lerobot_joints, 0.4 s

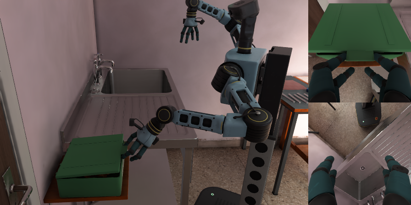R joints 143 49 -110 88 124 -111 -38, 428 -260 410, 0 1 -100, 19 98 1, 112, tips 19 -66 131, 19 66 131, -19 66 131, -19 -66 131. L joints 109 135 -114 127 -127 54 -59, 333 579 102, 56 33 -76, 51 -86 0, 55, tips 19 37 131, 19 -35 131, -19 -20 130, -19 20 130. Torso joints 700. Base. Camera -149 1273 683, 43 -81 -40, -88 -48 1
{"right_j1.pos": 142.8, "right_j2.pos": 48.5, "right_j3.pos": -109.8, "right_j4.pos": 88.3, "right_j5.pos": 124.0, "right_j6.pos": -111.4, "right_j7.pos": -38.4, "right_grip.pos": 100, "right_thumb_x.pos": 18.6, "right_thumb_y.pos": -65.9, "right_thumb_z.pos": 131.1, "right_index_x.pos": 18.6, "right_index_y.pos": 65.8, "right_index_z.pos": 131.2, "right_middle_x.pos": -18.6, "right_middle_y.pos": 65.8, "right_middle_z.pos": 131.2, "right_ring_x.pos": -18.6, "right_ring_y.pos": -65.7, "right_ring_z.pos": 131.2, "left_j1.pos": 109.5, "left_j2.pos": 135.3, "left_j3.pos": -114.4, "left_j4.pos": 126.5, "left_j5.pos": -126.9, "left_j6.pos": 53.6, "left_j7.pos": -58.9, "left_grip.pos": 50, "left_thumb_x.pos": 18.9, "left_thumb_y.pos": 36.7, "left_thumb_z.pos": 130.7, "left_index_x.pos": 18.6, "left_index_y.pos": -34.9, "left_index_z.pos": 131.0, "left_middle_x.pos": -18.6, "left_middle_y.pos": -19.6, "left_middle_z.pos": 129.5, "left_ring_x.pos": -18.6, "left_ring_y.pos": 19.9, "left_ring_z.pos": 129.6, "t1.pos": 700.2, "forward.pos": 0.0, "left.pos": 0.0, "turn_left.pos": 0.0}

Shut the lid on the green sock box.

{"right_j1.pos": 142.9, "right_j2.pos": 48.6, "right_j3.pos": -109.8, "right_j4.pos": 88.5, "right_j5.pos": 124.0, "right_j6.pos": -111.4, "right_j7.pos": -38.4, "right_grip.pos": 100, "right_thumb_x.pos": 18.6, "right_thumb_y.pos": -65.8, "right_thumb_z.pos": 131.2, "right_index_x.pos": 18.6, "right_index_y.pos": 65.7, "right_index_z.pos": 131.2, "right_middle_x.pos": -18.6, "right_middle_y.pos": 65.7, "right_middle_z.pos": 131.2, "right_ring_x.pos": -18.6, "right_ring_y.pos": -65.7, "right_ring_z.pos": 131.2, "left_j1.pos": 108.9, "left_j2.pos": 135.4, "left_j3.pos": -118.0, "left_j4.pos": 125.6, "left_j5.pos": -129.7, "left_j6.pos": 50.6, "left_j7.pos": -57.6, "left_grip.pos": 36, "left_thumb_x.pos": 18.9, "left_thumb_y.pos": 29.5, "left_thumb_z.pos": 130.0, "left_index_x.pos": 18.6, "left_index_y.pos": -26.1, "left_index_z.pos": 130.0, "left_middle_x.pos": -18.6, "left_middle_y.pos": -19.9, "left_middle_z.pos": 129.5, "left_ring_x.pos": -18.6, "left_ring_y.pos": 20.0, "left_ring_z.pos": 129.5, "t1.pos": 700.2, "forward.pos": 0.1, "left.pos": -0.1, "turn_left.pos": 0.0}
